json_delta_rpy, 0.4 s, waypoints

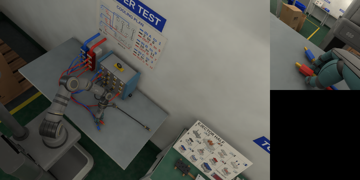R 358 -97 14, -6 -27 -96, -100 -1 7, 16, tips 13 25 105, 18 53 106, 4 55 106. Base. Camera -75 -430 1392, 50 19 -84, 61 -77 19

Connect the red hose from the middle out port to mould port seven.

{"arm": {"position": {"x": 1.1, "y": 0.9, "z": -1.8}, "rotation": {"roll": 0.1, "pitch": -0.2, "yaw": 0.0}, "grip": 0.16, "thumb": {"thumb_x": 0.0, "thumb_y": -0.4, "thumb_z": -1.2}, "index": {"index_x": 0.0, "index_y": -1.0, "index_z": 0.0}, "middle": {"middle_x": -0.9, "middle_y": -7.3, "middle_z": -0.7}}}
